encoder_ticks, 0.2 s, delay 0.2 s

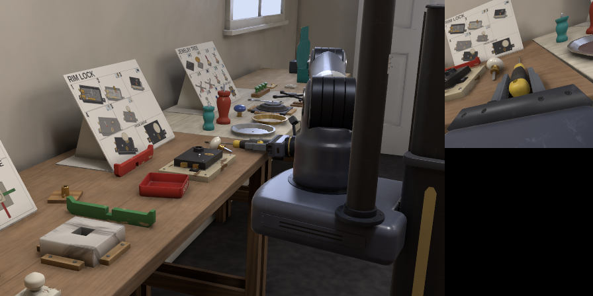R joints 68 90 51 97 80 38, 483 -477 778, 98 16 -6, 17 -99 0, 40. Torso joints 484. Base. Camera -315 1121 1266, 47 -84 -27, -87 -50 2
2827,3067,2634,3156,2957,2484,40,484,0,0,2048

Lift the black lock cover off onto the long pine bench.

2827,3065,2635,3154,2955,2485,46,484,0,0,2048
